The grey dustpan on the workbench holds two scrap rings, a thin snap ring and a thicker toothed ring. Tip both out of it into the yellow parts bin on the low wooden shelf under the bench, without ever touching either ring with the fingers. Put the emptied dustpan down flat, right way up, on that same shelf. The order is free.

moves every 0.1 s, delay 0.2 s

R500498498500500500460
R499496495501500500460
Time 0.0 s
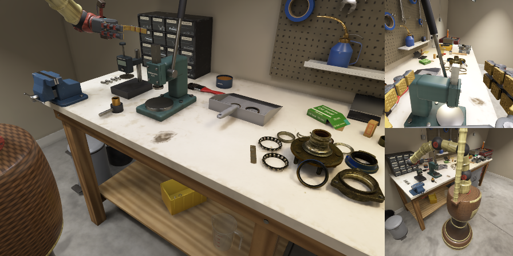C531 R449544502588508454455489412132e371484445

R498493491501500501460
R496488482503499502500
R494483472505498503460
R496481461507498505460
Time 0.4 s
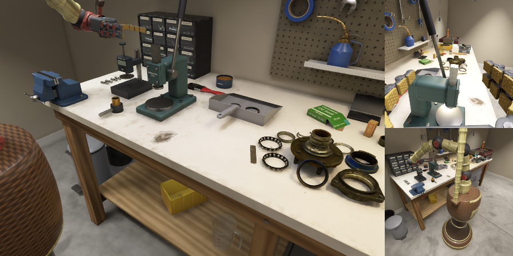C531 R448542500589509454455489411127e371483444

R501483452509498507460
R508489449511498509460
R513497449511498510460
R517504451511498510460
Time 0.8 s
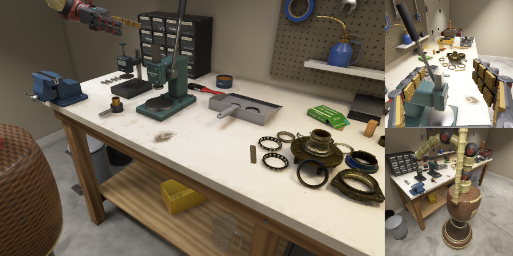C531 R447536483589520460460497409092e368470426

R520511452511498510464
R522515455510498510500e497492454
R523519457510499510500
R524524460509499511500
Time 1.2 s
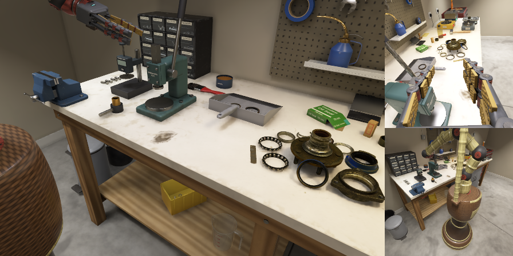C531 R454539463587538468464507407056e366460402

R526526462509499511500
R526530465508500510500
R526533467508500510500
R525536471507500510500
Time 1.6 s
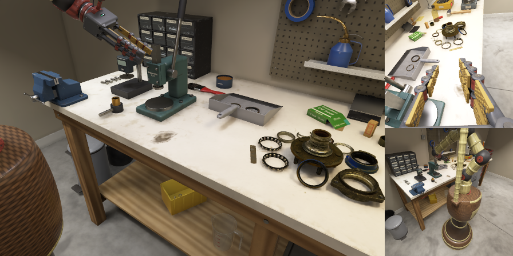C531 R464550447581554477464514408043e364459387

R525537472507500509500
R525539475506500509500
R524541476505500509500
R522539480505500508500
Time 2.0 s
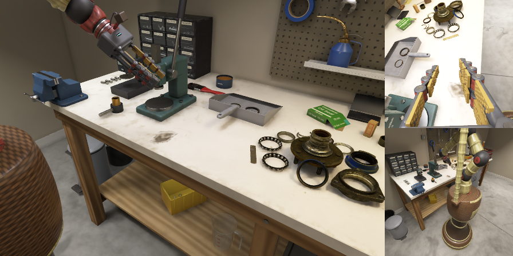C531 R475565434573566483462519410043e365459384

R519536484504500506500
R514527488503500504500
R509517492502500503500
R505507496
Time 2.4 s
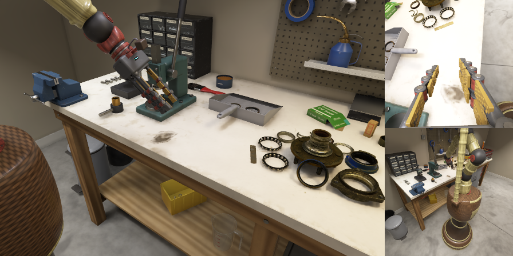C531 R483580427566574487460521411043e373462388

R501502498
hold
hold
hold
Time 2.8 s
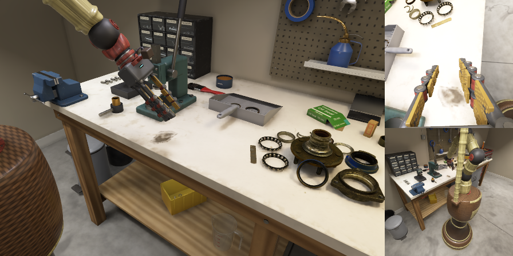C531 R485585425564576489459521411043e376463389

hold
hold
R499498499
R499497499
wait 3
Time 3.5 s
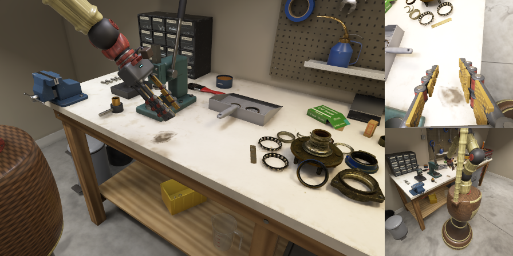C531 R485585425564576489459521411043e376463389

R500499499
R502500501501500500500
R506502503504500501500
R511504507507499501500
R517505510511499501500
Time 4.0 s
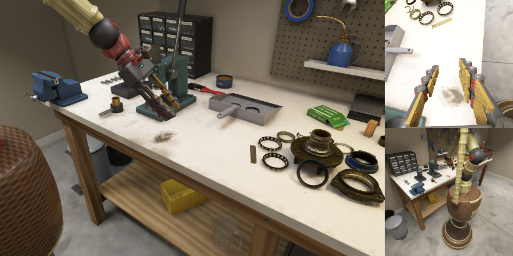C531 R486585426564576490459522412043e377463389

R521507513514498502500
R525508514517498502500
R528508515520498502500
R529505514522497502500
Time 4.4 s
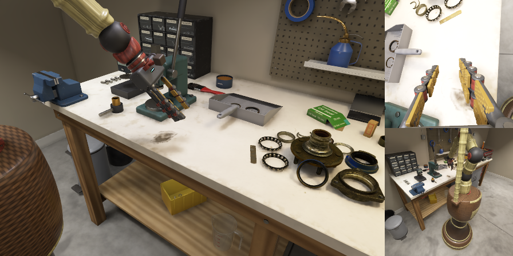C531 R494588431562578504460536416043e382465390

R529502512523497502500
R528500509523497502500
R526498506522497503500
R522495502521497503500
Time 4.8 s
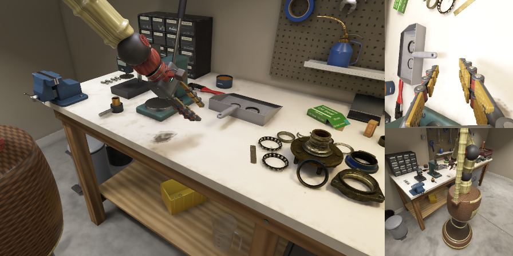C531 R507591436560575530462559429043e394466390

R518494499520498502500
R514492497517499501500
R510492497514499501500
R507493497510499501500
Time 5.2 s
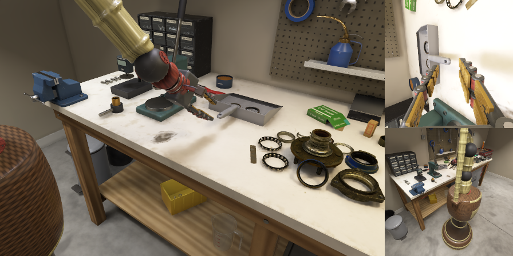C531 R516590436556564552461576448043e408467387

R504496497506499500500
hold
R498498500501500500500
hold
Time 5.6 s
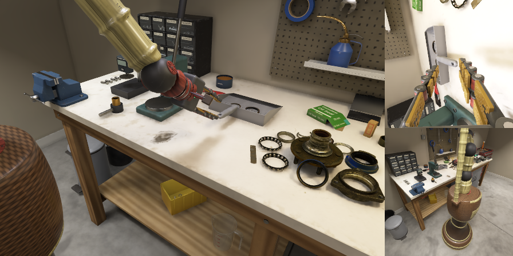C531 R520588435555558561462582457043e413470384

hold
R499499499
hold
hold
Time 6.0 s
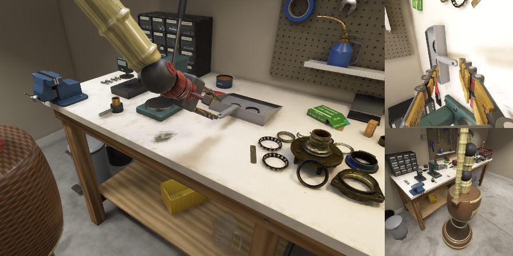C531 R519588435554558561461582457043e413470384

R498498499
hold
hold
hold
R498500500502499498500
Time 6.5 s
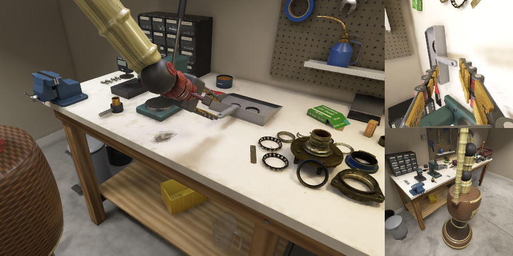C531 R519588435555558561461582457043e413470384

R497502501503499497500
R497506501506498495500
R497508501509498493500
R496512501512497491500
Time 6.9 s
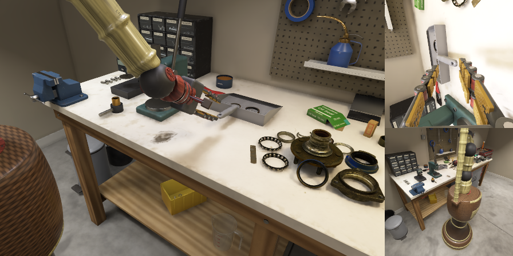C531 R519589435555554563464584459043e414471384

R496513502514497489500
R497515503514497489500
R499516506514497489500
R504516511513498490500
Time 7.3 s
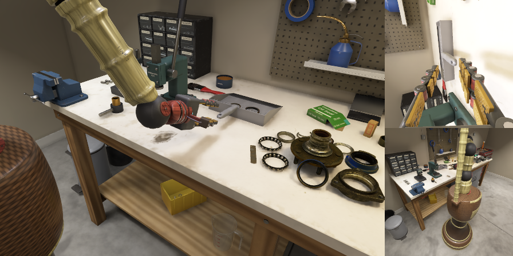C531 R518595436559535573478594473043e419482381

R509516517511499492500
R514511524507500495500
R517506528504500497500
R519502530
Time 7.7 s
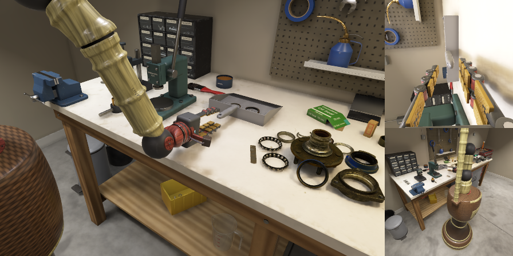C531 R522603442560514579491599489043e429499382

R519502530501500499500
R520501530
R519502530
R519500528
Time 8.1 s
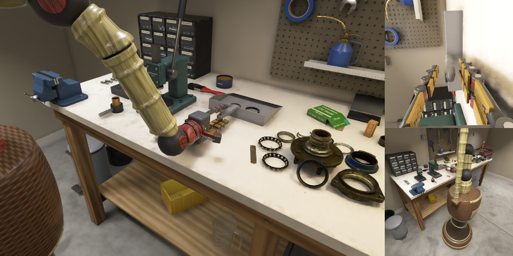C531 R531605454560510580494599492043e435507389

R516501525500500500500
R513499520
R509499515500501500500
R505497509
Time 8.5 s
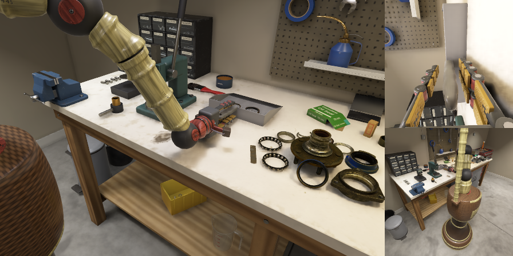C531 R539606465560510580494600492043e439513395

R501498505
R500498502
hold
R499498500
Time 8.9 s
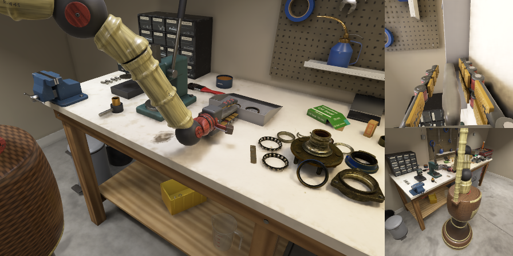C531 R541606468560510579494600492043e440515398

R499498500500500500460
R499498500500500500460
R499498500500500500460
hold
R499497500500500500461
hold
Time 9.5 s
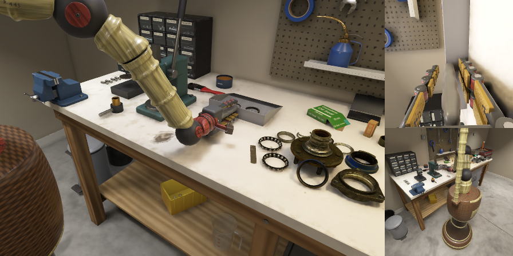C531 R541607468560510579494599492039e440515398

hold
hold
hold
hold
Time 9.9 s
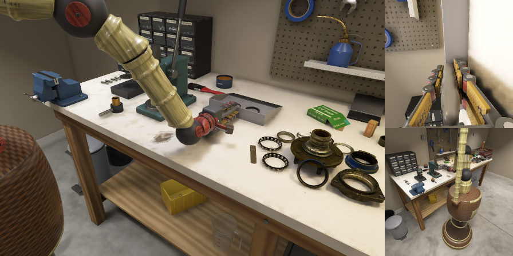C531 R542606468560510579494599492022e440515398

hold
hold
hold
hold
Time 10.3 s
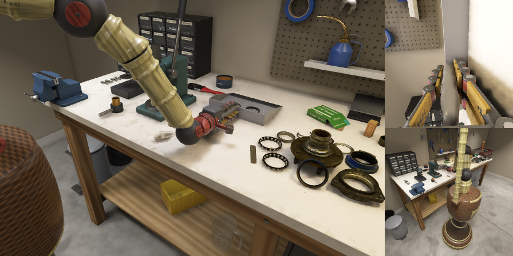C531 R542606468560510579494599492022e440515398

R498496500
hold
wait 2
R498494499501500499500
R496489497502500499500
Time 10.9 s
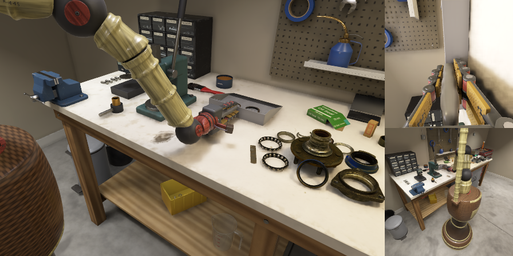C531 R541606469560511579493599492021e439514398

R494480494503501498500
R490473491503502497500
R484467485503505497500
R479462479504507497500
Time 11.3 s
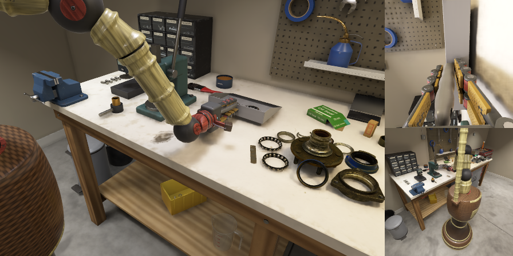C531 R540602467561509579494600493025e438512397

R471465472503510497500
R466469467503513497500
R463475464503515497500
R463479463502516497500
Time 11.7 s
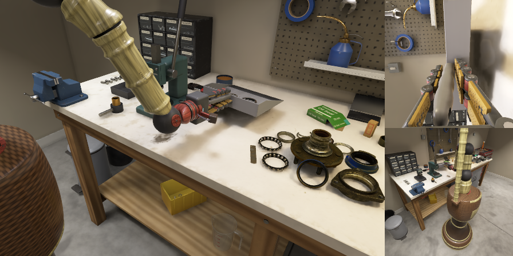C531 R530588457571505570497600497026e428499395

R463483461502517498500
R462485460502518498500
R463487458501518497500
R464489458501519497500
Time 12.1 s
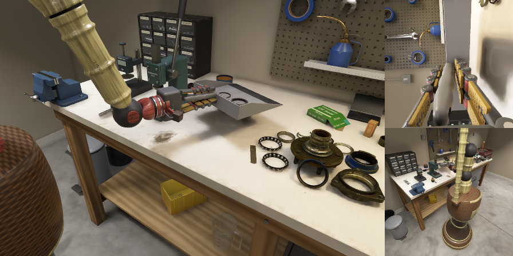C531 R514581441586502551498600499025e411487393

R466493458501519498500
R468496459501519498500
R470498459501519498500
R471500459500519498500
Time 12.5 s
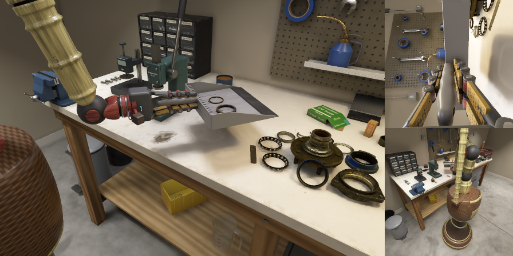C531 R498578424597501525499600500022e398480392

R472503459500519498500
R472505458500520498500
R473508457500520498500
R474511456500519499500
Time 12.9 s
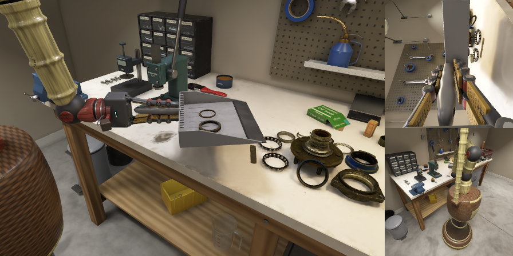C531 R486579407600500497500600500022e392479395

R474515455500519499500e512514516
R473518454500519498500e516518519
R475524456499519498500e523525522
R477531458499518499500e528532523
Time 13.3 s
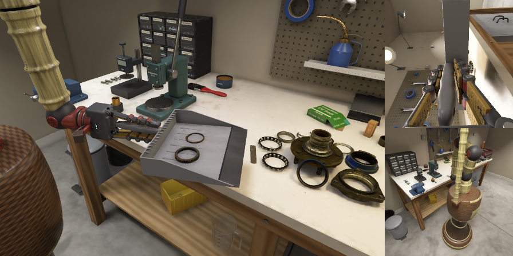C531 R475585389595500469500600500022e393482399

R480537463500516499500
R484544469500514499500
R488549478500511499500
R492554486500508500500
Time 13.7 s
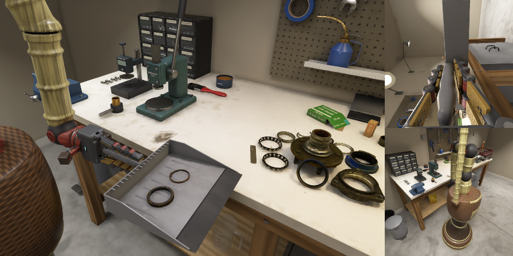C531 R466599373584499446501600500022e403493407

R496555493500505500500
R498555497500504500500
R500554500500502501500
R501554502500502501500
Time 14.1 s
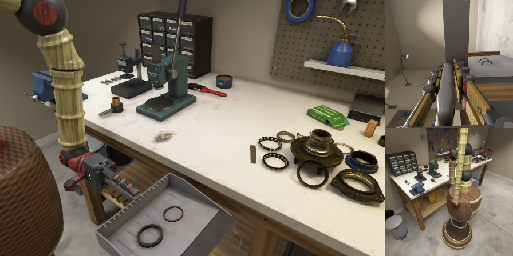C531 R463623368577499437501600499022e412517414

R502550503
R502545503500501500500
R501537502
R501528502500500500500
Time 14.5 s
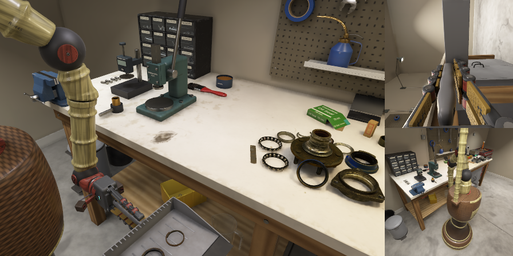C531 R465645369575499434501600499022e416540418

R501518501
R500510501
Re507507507
hold
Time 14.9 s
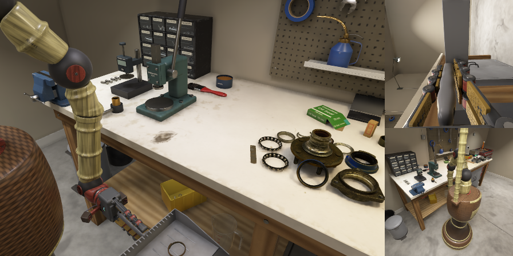C531 R465657370575500434500600500022e418553419

R499498500499501499500
hold
hold
R498501503499498498500
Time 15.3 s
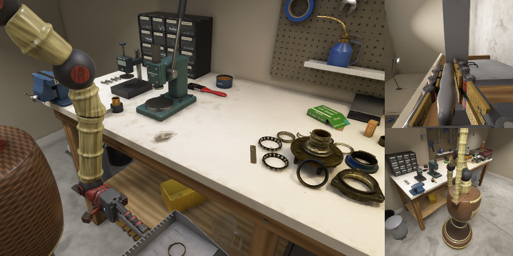C531 R465658370574500433500600500022e420554421

R497505507499497498500
R496512515499494499500
R495517523499492500500
R492525531499489499500
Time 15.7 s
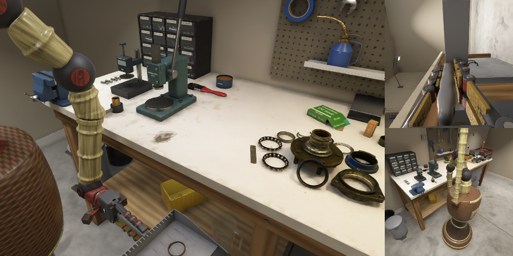C531 R465660372576499435501600500022e419556422

R490530537499486499500
R489532541500485500500
R488532543500485500500
R487530545500485500500
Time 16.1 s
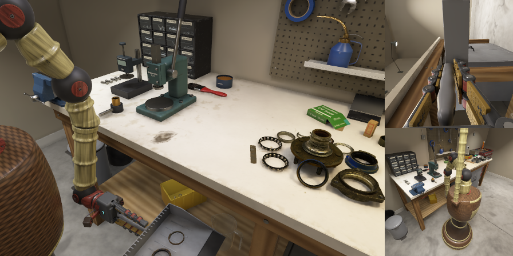C531 R462672386586498449501600499022e411568429

R485529545499485500500
R484526547500486500500
R481525546500486499500
R479523546500486499500
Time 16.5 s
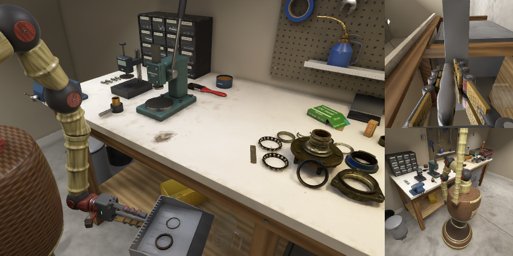C531 R457685406595499468501600499022e399581437

R476522545500486500500
R474520546500486500500
R473519545500485500500e463518500
R471518545500485500500
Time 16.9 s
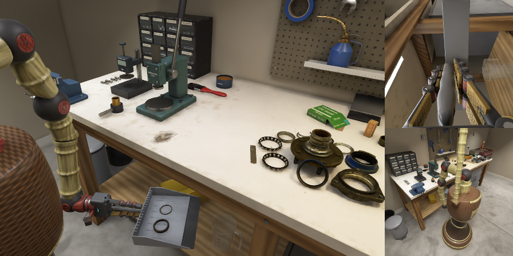C531 R448696426599499487501600500022e384592443

R470516545500485500500
R469515545499486500500
R470515545500486500500
R469514546500486501500
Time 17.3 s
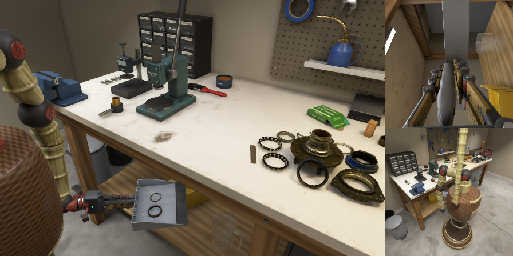C531 R435704445600500508500600499022e368599444

R469513545500485501500e477511496
R469511545500485501500
R470511542499486501500
R474509538499488501500
